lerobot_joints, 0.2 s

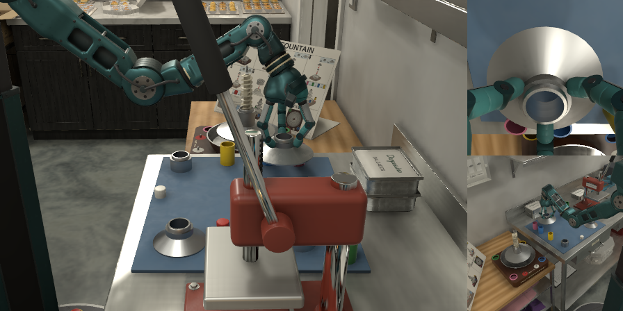R joints -25 42 79 -20 -86 -154, 602 205 991, 1 0 -100, -99 10 -1, 47, tips 0 -32 153, 27 16 153, -27 16 153. Torso joints 710. Base. Camera 916 -831 1458, -35 83 -43, 92 39 0
{"j1.pos": -25.4, "j2.pos": 42.2, "j3.pos": 79.3, "j4.pos": -20.0, "j5.pos": -85.7, "j6.pos": -153.6, "grip.pos": 31, "thumb_x.pos": 0.0, "thumb_y.pos": -31.9, "thumb_z.pos": 152.6, "index_x.pos": 27.4, "index_y.pos": 15.8, "index_z.pos": 152.5, "middle_x.pos": -27.0, "middle_y.pos": 15.6, "middle_z.pos": 152.7, "t1.pos": 709.5, "forward.pos": 0.0, "left.pos": 0.0, "turn_left.pos": 0.0}

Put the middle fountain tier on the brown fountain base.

{"j1.pos": -30.2, "j2.pos": 42.5, "j3.pos": 86.0, "j4.pos": -20.7, "j5.pos": -93.3, "j6.pos": -155.2, "grip.pos": 22, "thumb_x.pos": 0.0, "thumb_y.pos": -23.0, "thumb_z.pos": 150.0, "index_x.pos": 16.5, "index_y.pos": 9.5, "index_z.pos": 148.9, "middle_x.pos": -14.8, "middle_y.pos": 9.1, "middle_z.pos": 148.3, "t1.pos": 709.6, "forward.pos": 0.1, "left.pos": 0.0, "turn_left.pos": 0.0}
